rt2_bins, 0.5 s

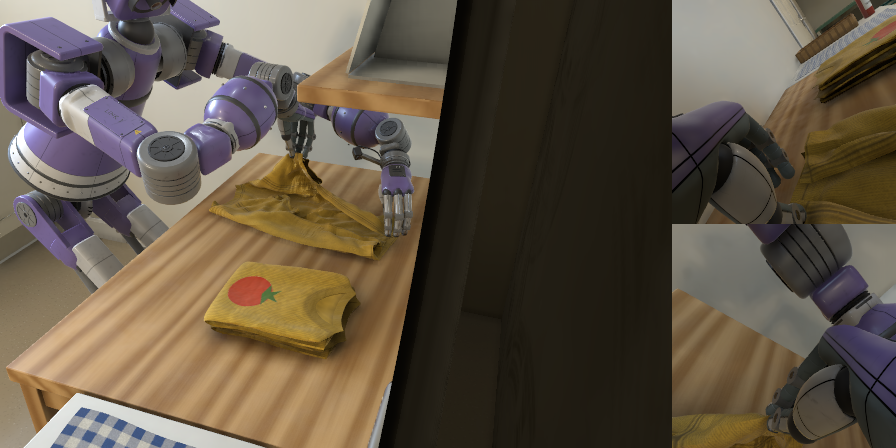R 408 129 118, 0 6 -100, 6 100 6, 0, tips 16 41 125, 22 49 125, 8 50 125, -13 47 122. L 675 36 26, 16 -37 -91, -37 84 -41, 25, tips 16 -27 125, 21 -66 125, 4 -66 125, -13 -67 121. Base. Camera 940 -932 592, -32 81 -49, 92 39 3

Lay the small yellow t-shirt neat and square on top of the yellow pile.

0 122 120 134 128 127 114 255 128 128 128 128 128 128 128 128 128 128 128 128 132 128 128 128 128 128 185 127 128 128 128 128 128 128 128 128 128 128 128 128 128 128
